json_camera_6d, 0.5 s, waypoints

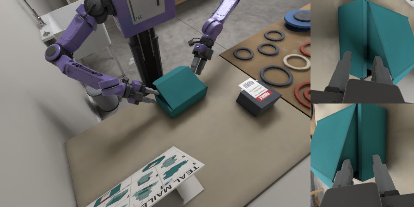R -5 -32 704, 85 18 50, -38 86 34, 35. L 206 -164 753, -31 92 23, -78 -11 -61, 36. Base. Camera 653, -15 -54 -83
{"right": {"position": [-0.005, -0.032, 0.704], "rotation": [0.365, 0.481, -0.797, -0.379, 0.859, 0.344], "gripper": 0.035}, "left": {"position": [0.206, -0.164, 0.753], "rotation": [0.540, 0.370, -0.756, -0.781, -0.115, -0.613], "gripper": 0.036}, "base": [0.000, 0.000, 0.000]}

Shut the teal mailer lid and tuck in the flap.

{"right": {"position": [-0.052, -0.036, 0.654], "rotation": [0.407, 0.460, -0.789, -0.374, 0.872, 0.316], "gripper": 0.036}, "left": {"position": [0.255, -0.155, 0.723], "rotation": [0.548, 0.565, -0.616, -0.677, -0.132, -0.724], "gripper": 0.000}, "base": [0.000, 0.000, 0.000]}
